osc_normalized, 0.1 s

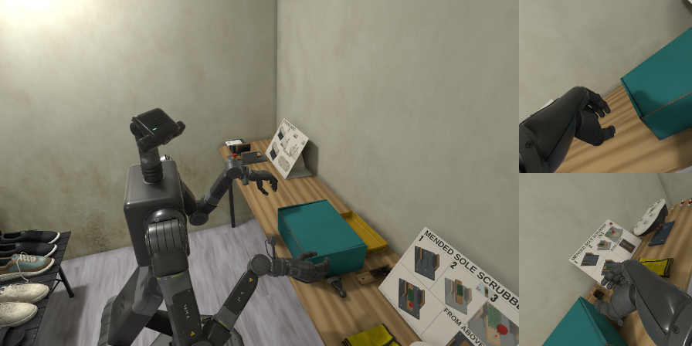R 495 -255 1005, 88 43 -20, 44 -90 -1, 31, tips 15 24 125, 21 70 126, 4 69 125, -13 70 122, -27 72 109. L 481 217 1002, 37 0 -93, -93 0 -37, 25, tips 15 -27 124, 21 -67 125, 4 -67 125, -12 -68 122, -27 -70 109. Base. Camera 76 -932 1762, 26 84 -48, 95 -30 -2

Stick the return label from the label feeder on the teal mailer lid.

[-0.001, 0.010, 0.003, 0.000, 0.000, 0.000, 0.37, 0.000, 0.000, 0.000, 0.000, 0.000, 0.000, 0.000, 0.000, 0.000, 0.000, 0.000, 0.000, 0.000, 0.000, 0.000, -0.001, 0.010, -0.002, 0.000, 0.000, 0.000, 0.47, 0.000, 0.000, 0.000, 0.000, 0.000, 0.000, 0.000, 0.000, 0.000, 0.000, 0.000, 0.000, 0.000, 0.000, 0.000, 0.001, 0.079, 0.000]
